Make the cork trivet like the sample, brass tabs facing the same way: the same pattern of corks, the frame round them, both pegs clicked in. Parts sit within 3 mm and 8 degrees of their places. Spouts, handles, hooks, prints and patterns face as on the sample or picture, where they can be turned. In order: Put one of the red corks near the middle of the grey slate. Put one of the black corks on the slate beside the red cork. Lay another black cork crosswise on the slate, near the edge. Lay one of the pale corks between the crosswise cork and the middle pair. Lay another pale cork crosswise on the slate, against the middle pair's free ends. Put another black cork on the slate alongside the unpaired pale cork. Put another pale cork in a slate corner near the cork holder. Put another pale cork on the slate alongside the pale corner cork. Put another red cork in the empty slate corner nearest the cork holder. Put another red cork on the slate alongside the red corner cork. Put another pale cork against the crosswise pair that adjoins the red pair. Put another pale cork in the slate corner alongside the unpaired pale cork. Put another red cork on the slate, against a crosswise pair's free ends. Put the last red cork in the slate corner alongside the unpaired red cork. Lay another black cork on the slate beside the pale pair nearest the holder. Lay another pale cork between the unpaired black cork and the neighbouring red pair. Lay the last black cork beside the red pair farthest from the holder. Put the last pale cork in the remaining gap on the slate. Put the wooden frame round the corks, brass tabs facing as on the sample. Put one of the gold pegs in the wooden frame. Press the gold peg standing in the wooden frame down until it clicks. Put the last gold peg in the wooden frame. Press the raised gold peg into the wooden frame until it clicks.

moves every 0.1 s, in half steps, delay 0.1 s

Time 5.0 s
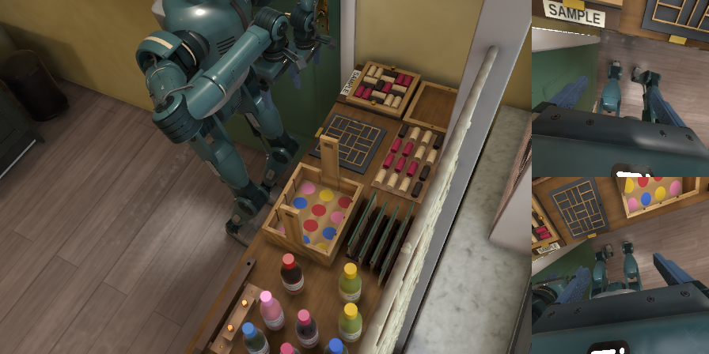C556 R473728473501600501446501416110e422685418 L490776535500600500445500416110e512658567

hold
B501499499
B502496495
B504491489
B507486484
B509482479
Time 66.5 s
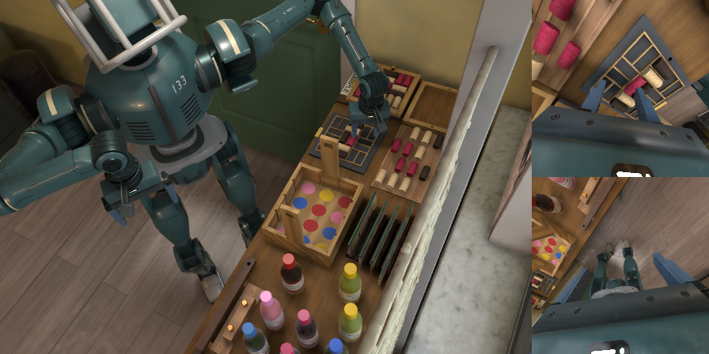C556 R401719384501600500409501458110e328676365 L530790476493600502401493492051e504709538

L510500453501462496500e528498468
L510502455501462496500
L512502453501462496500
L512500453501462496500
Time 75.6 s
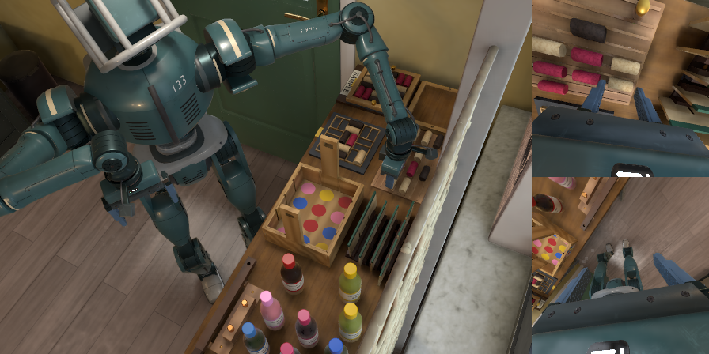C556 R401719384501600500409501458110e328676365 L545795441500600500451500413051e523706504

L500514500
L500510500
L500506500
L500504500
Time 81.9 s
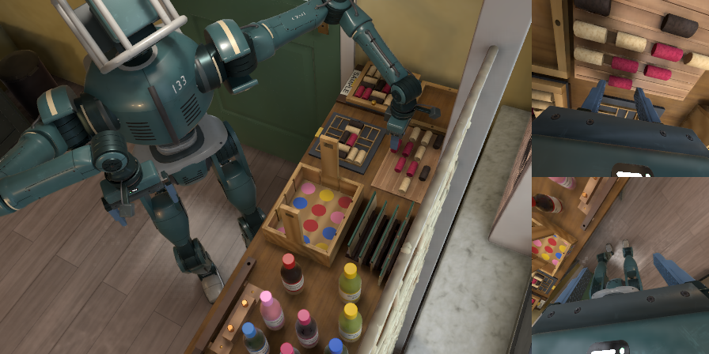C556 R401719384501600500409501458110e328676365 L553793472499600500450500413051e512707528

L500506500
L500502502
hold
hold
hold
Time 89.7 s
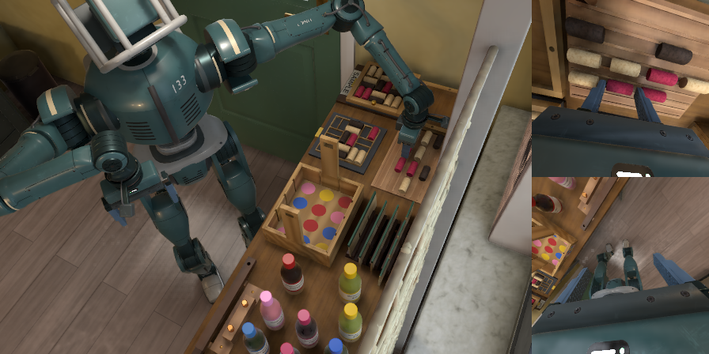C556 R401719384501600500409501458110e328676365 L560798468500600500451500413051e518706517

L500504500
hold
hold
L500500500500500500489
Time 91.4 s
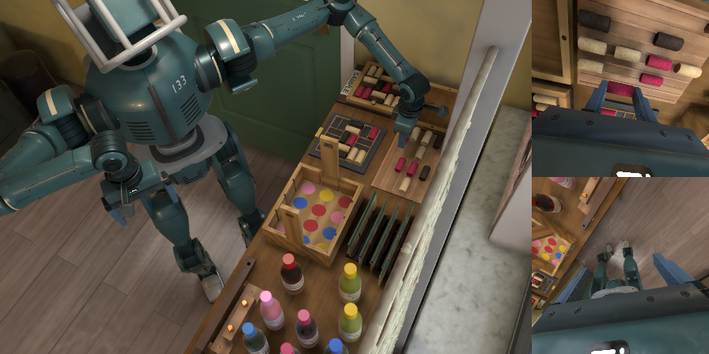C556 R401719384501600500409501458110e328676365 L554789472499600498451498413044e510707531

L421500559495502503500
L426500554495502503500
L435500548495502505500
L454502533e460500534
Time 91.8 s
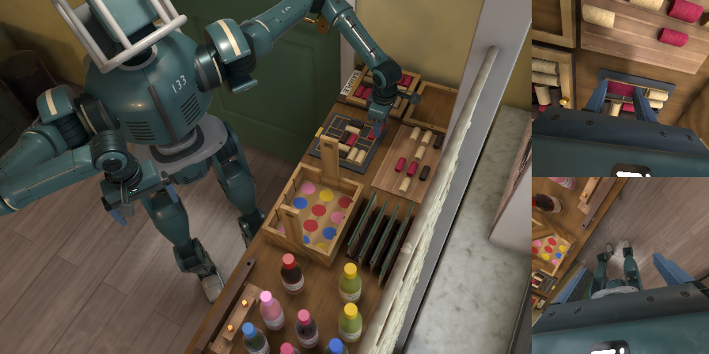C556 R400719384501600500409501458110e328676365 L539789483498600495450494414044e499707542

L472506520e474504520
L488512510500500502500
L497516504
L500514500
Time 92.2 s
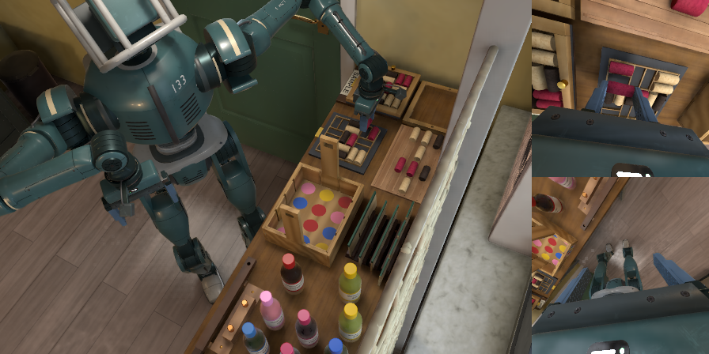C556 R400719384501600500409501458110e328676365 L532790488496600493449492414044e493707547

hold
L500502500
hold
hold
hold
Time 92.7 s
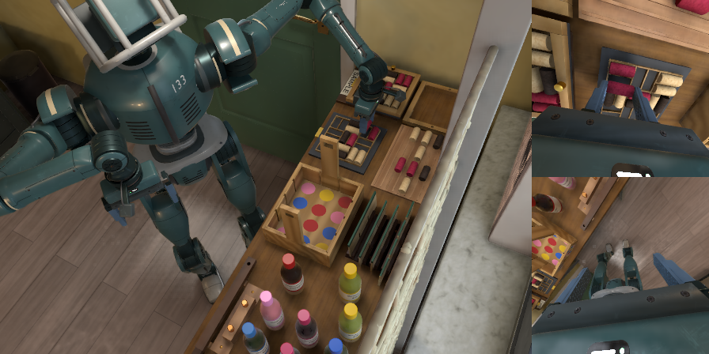C556 R401719384501600500409501458110e328676365 L532792488496600493449492414044e493707547

hold
L500508500
L500516500
L500520500
L500518500
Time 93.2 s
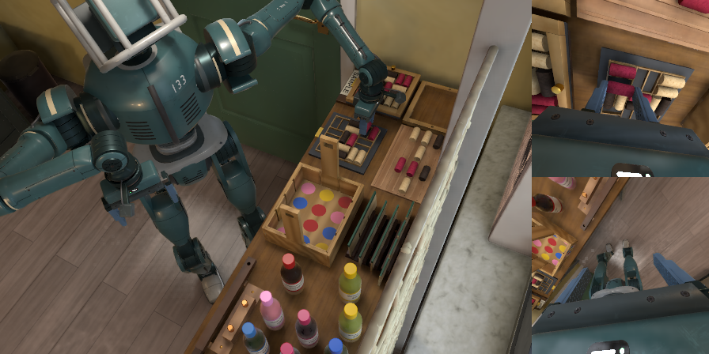C556 R401719384501600500409501458110e328676365 L532795488495600493449492414044e494707546

L502514500
L502510502
L500508500
L500506500
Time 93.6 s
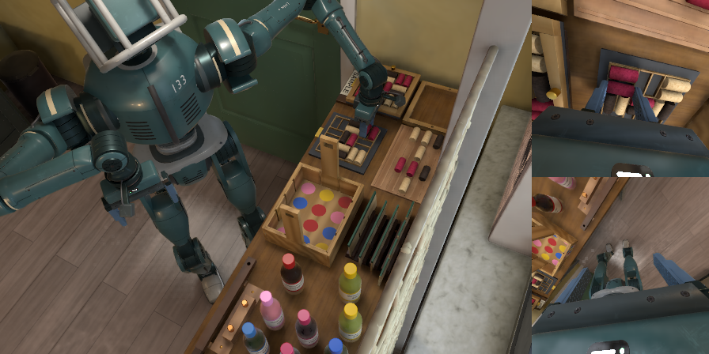C556 R401719384501600500409501458110e328676365 L532797488495600493449492414044e495707546

L500504500
L500504500500500500510
L500502500500500500507
hold
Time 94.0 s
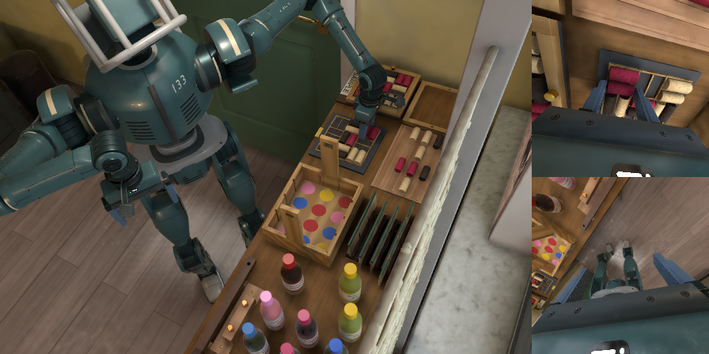C556 R401719384501600500409501458110e328676365 L532798488495600493449492414054e496707545

hold
L500498500
L500496500
L500490500
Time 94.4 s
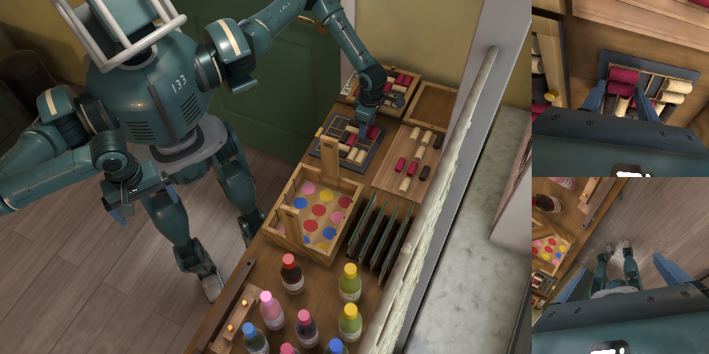C556 R401719384501600500409501458110e328676365 L532798488495600493449492414051e496707545

L500478498
L505468497e488502510
L519470495502500498500
L538478492
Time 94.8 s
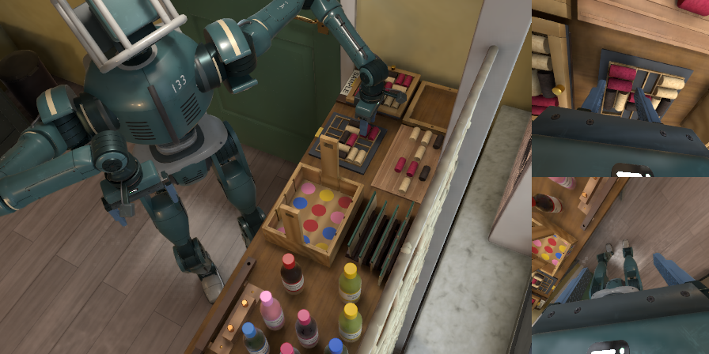C556 R400719384501600500409501458110e328676365 L533792487496600493449492414051e494707546

L561488488502500498500
L582496484505498497500
L595500480505498497500
L597502480505500497500
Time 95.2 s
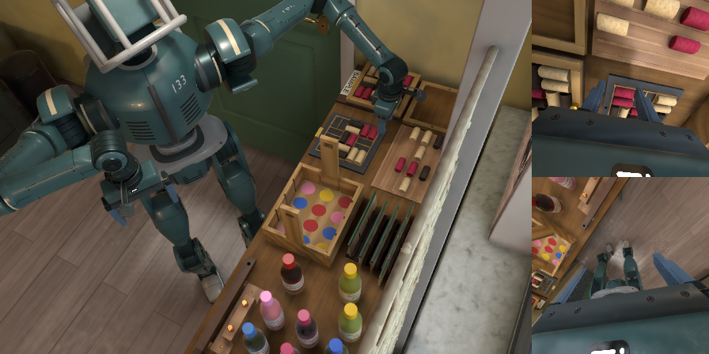C556 R401719384501600500409501458110e328676365 L551790484498600496450496413051e504707537

L588500483505500497500
L573500486505500497500
L550508490503500496500
L529514495503500496500
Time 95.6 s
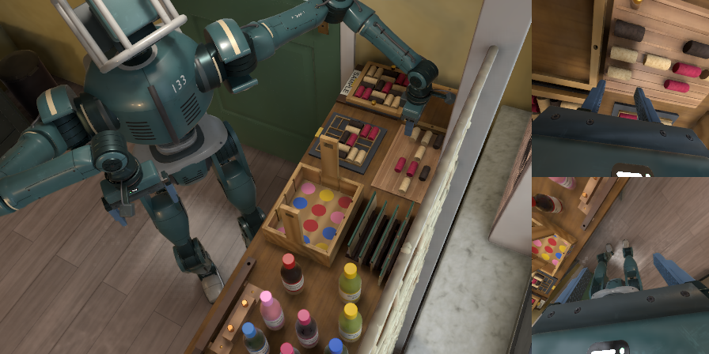C556 R401719384501600500409501458110e328676365 L567791482499600499450499413051e514706525

L512516500
L504518503
L502512500
L500506500
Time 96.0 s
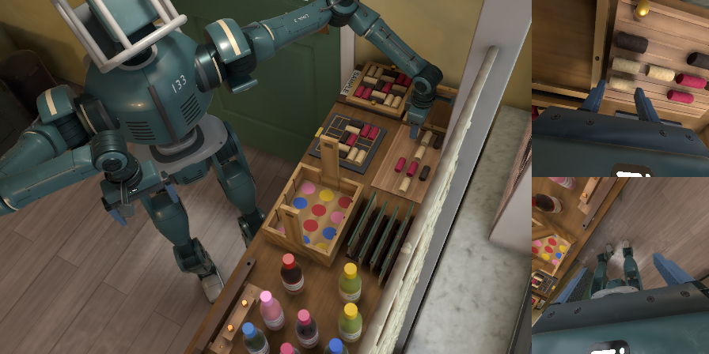C556 R401719384501600500409501458110e328676365 L569794482500600500450500413051e515706523

hold
hold
hold
L498504498500498500500
L496508497
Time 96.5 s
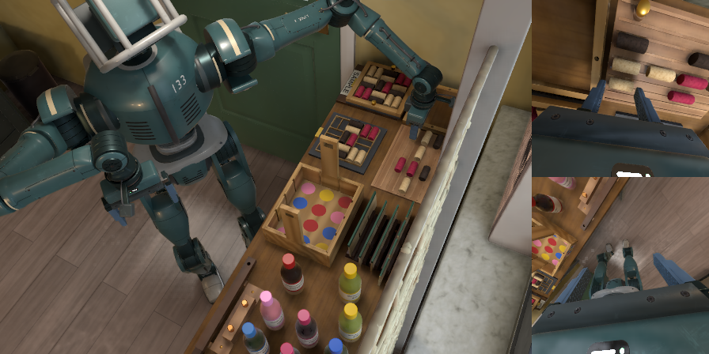C556 R401719384501600500409501458110e328676365 L568795482500600500450500413051e515706523

L498512498
L500514500
L500512500
L500510500
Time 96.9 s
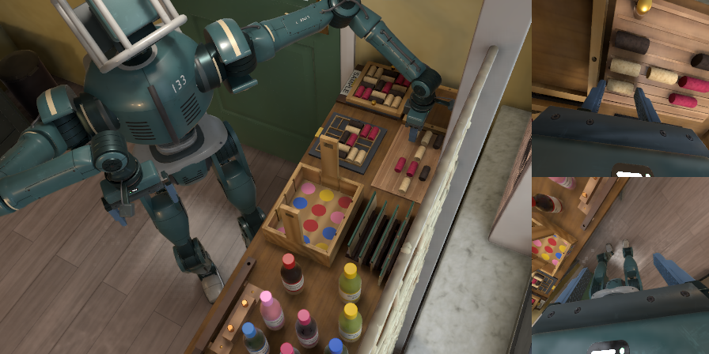C556 R401719384501600500409501458110e328676365 L568798481500600500451500413051e516706521

L500506500
hold
hold
L500500500500498500489
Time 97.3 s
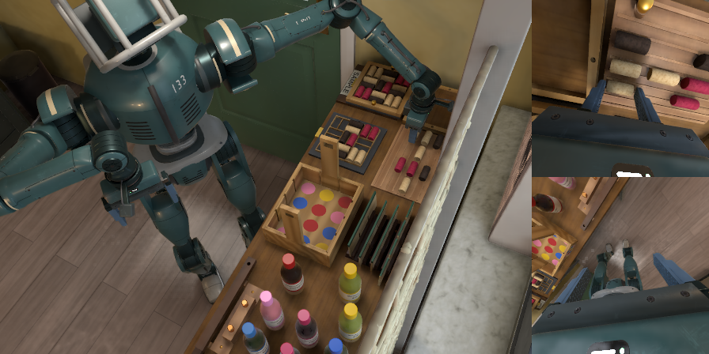C556 R401719384501600500409501458110e328676365 L568798481500600500451500413051e517706521

hold
hold
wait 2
L500496500500500500493
L500490500500500500504
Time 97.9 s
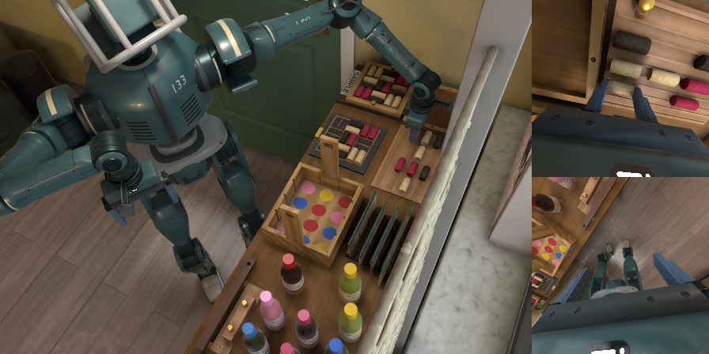C556 R401719384501600500409501458110e328676365 L568798481500600500452500412044e516706521

L500476500
L498464500
L490462500
L479466506
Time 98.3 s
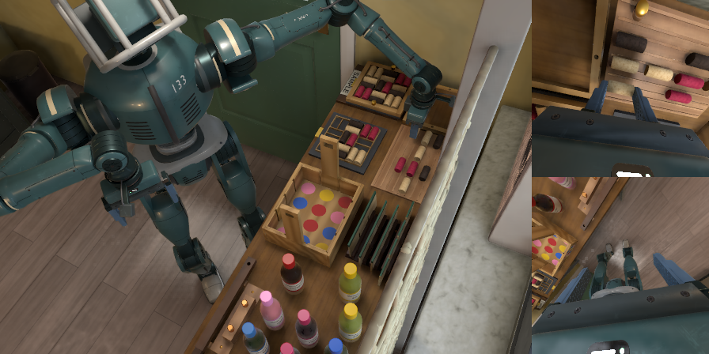C556 R401719384501600500409501458110e328676365 L567791481500600500452500412044e514706525

L459478513498502502500
L438490520495502503500
L418498527
L409500531497500504500e444502563
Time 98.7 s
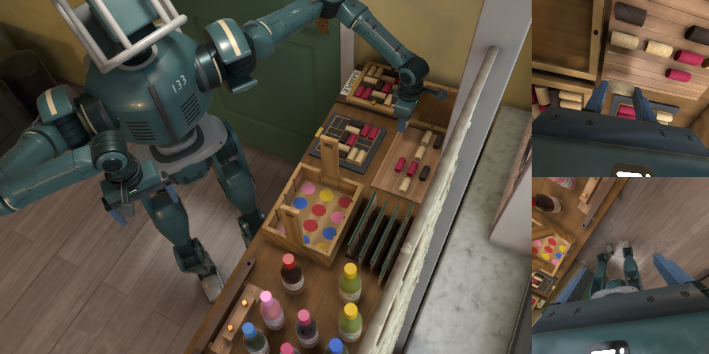C556 R401719384501600500409501458110e328676365 L554788485499600498451498413044e506705536

L405500532495500503500
L403500532495502503500
L403500532
L405500530497500504500
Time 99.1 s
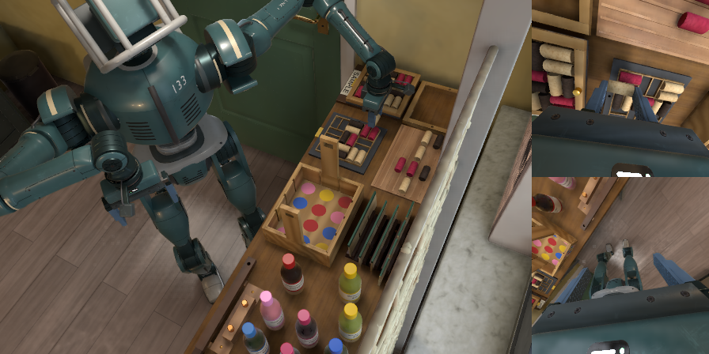C556 R401719384501600500409501458110e328676365 L535788491498600495450495414044e495705546

L416500528495500503500e437492538
L429500524497502504500e444494531
L451504516
L472508509498500502500
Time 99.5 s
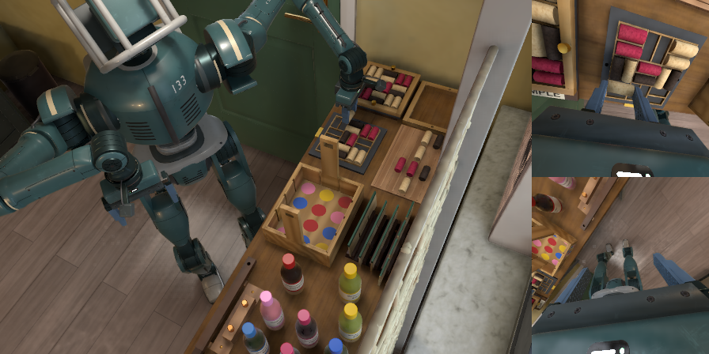C556 R400719384501600500409501458110e328676365 L517789496496600493449492414044e479701555

L487514504
L496516501
L502510500
L502506500
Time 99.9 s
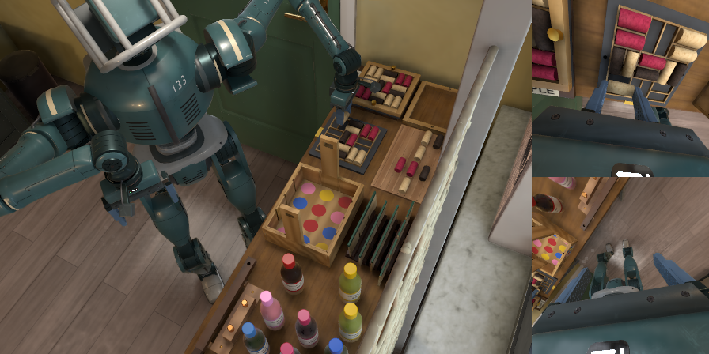C556 R401719384501600500409501458110e328676365 L515791497496600492450491414044e479702555

hold
hold
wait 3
L500506500
L500514498
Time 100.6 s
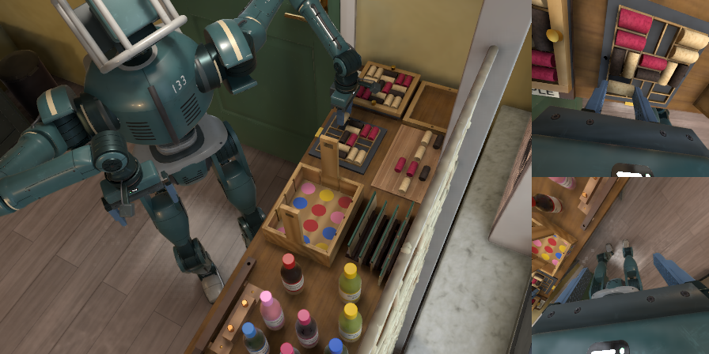C556 R400719384501600500409501458110e328676365 L516792497496600492450491414044e479702555

L500518498
L500518500
L500514502
L500510502
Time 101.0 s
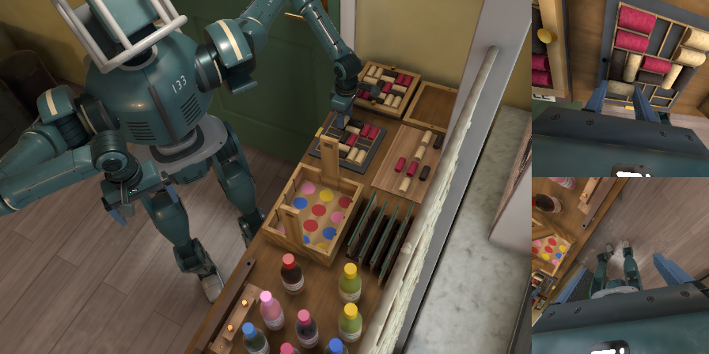C556 R401719384501600500409501458110e328676365 L516796497496600492450491414044e481703554

L500508500e502506500
L500508500e504506501
Le500506498
L500506500502500500510
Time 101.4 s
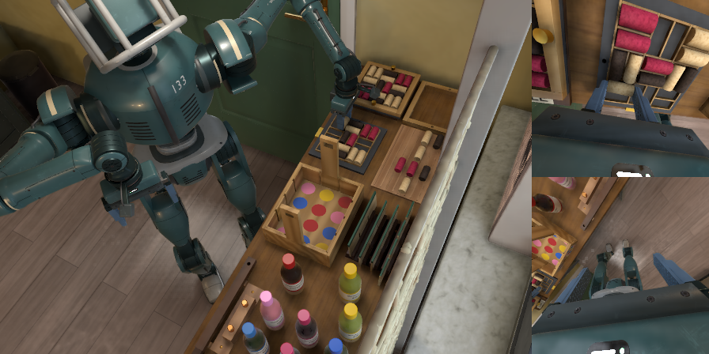C556 R400719384501600500409501458110e328676365 L516797497496600492450491414044e481704554

L500506500502500500507
hold
L500500500
hold
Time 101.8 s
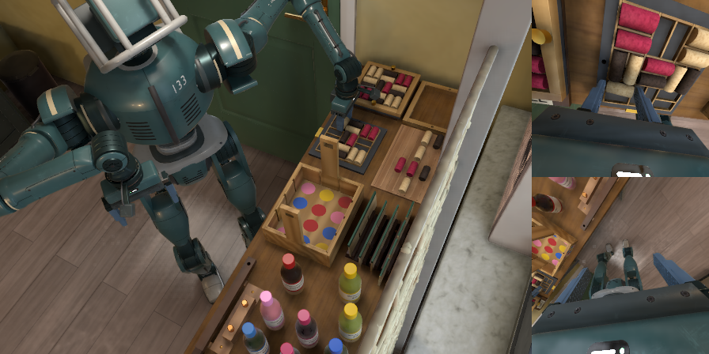C556 R401719384501600500409501458110e328676365 L516798497496600493450492414051e482704554

L500494500
L500488500
L502476500
L505468497
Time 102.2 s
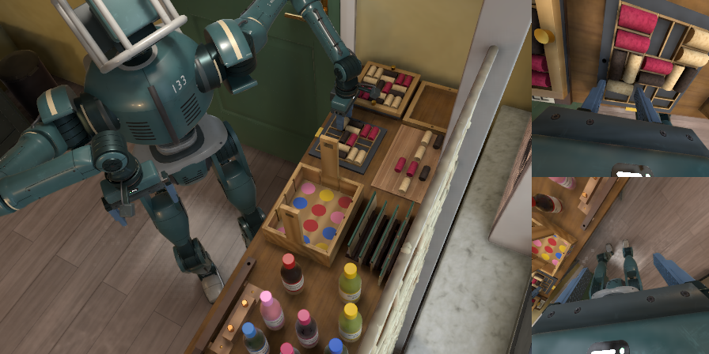C556 R401719384501600500409501458110e328676365 L516795497496600493450492414051e481703555

L517472487
L535480476502500498500
L557490461e554514471
L574498450502500498500e569522455
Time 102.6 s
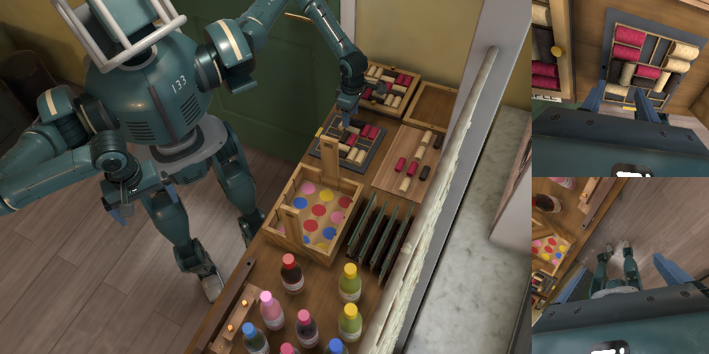C556 R400719384501600500409501458110e328676365 L521790493496600494450493414051e483702553

L583502443502500498500e577518444
L586502440503500496500e576512436
L586500440503498496500e570508433
L585500442503498496500e565506428
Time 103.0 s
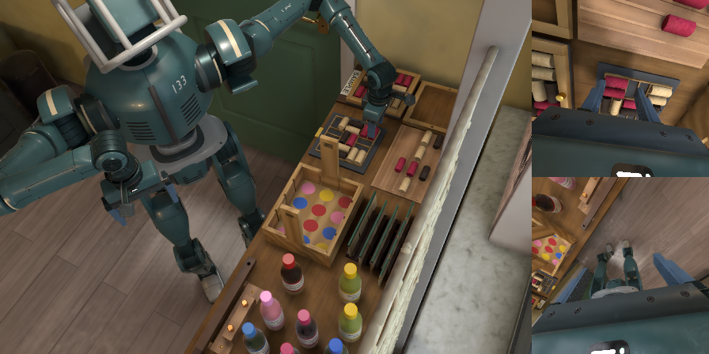C556 R401719384501600500409501458110e328676365 L542790480498600496450496413051e504706538

L587502442502500498500
L585500442502500498500
L578500447503500496500
L567502455503500496500
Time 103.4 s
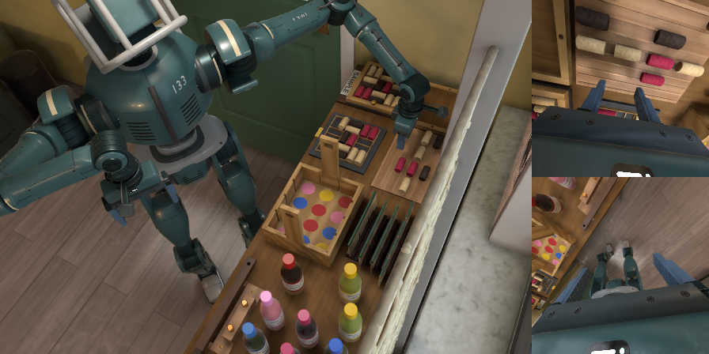C556 R401719384501600500409501458110e328676365 L559790469498600498450498413051e514706525

L546506469503500496500
L527510482
L514516492
L504518499
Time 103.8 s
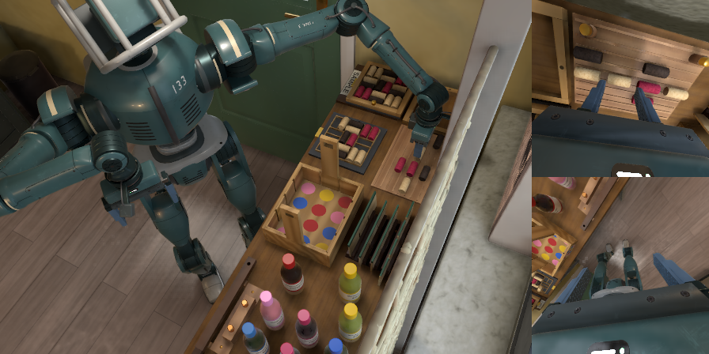C556 R401719384501600500409501458110e328676365 L568792463500600500450500413051e521706511

L500514502
L500506500
L500502500
hold
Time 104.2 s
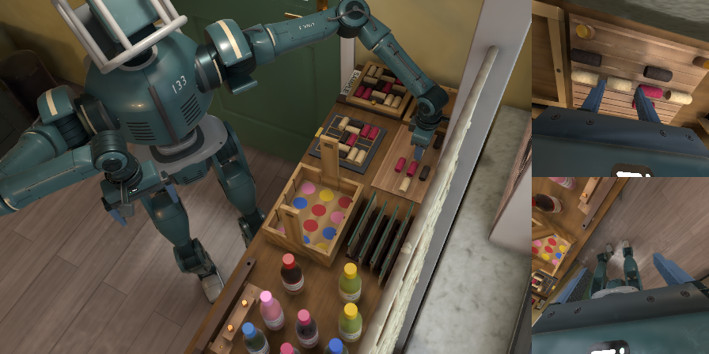C556 R401719384501600500409501458110e328676365 L569794463500600500450500413051e521706511

hold
L500504502500498500500
L500508502
L502512502
L502514502
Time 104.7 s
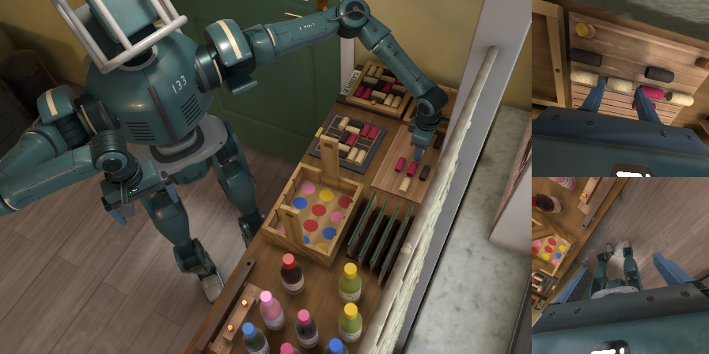C556 R401719384501600500409501458110e328676365 L569796463500600500451500413051e521706510

L500512502
L500510500500498500500
L500506500
hold
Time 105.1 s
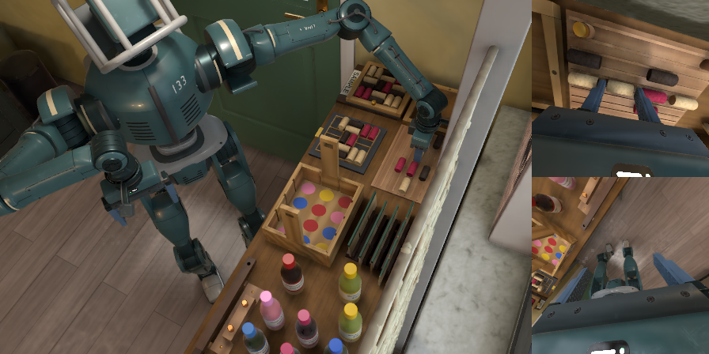C556 R401719384501600500409501458110e328676365 L569798463500600500452500412051e522707509

hold
L500500500500500500489
hold
hold
L500500500500500500492
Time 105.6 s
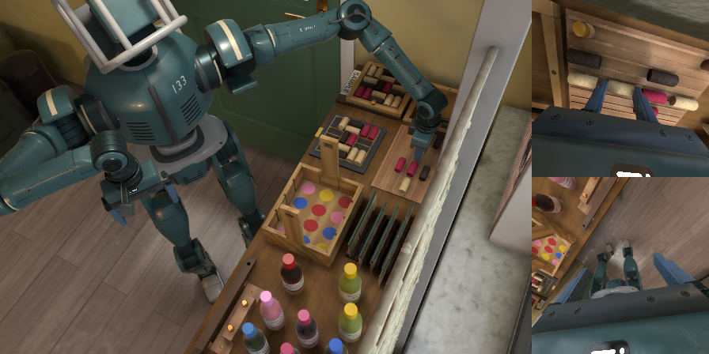C556 R401719384501600500409501458110e328676365 L569798463500600500452500412045e522707509

L500498500
L500494500
L500482500500500500504
L500468500
L495462503
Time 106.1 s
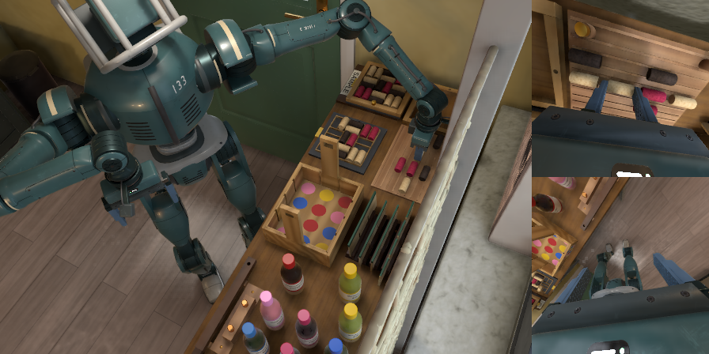C556 R401719384501600500409501458110e328676365 L569795463500600500452500412044e521706511

L486464508
L470474519500500502500
L450486532498502502500
L431494545498502502500e459508574
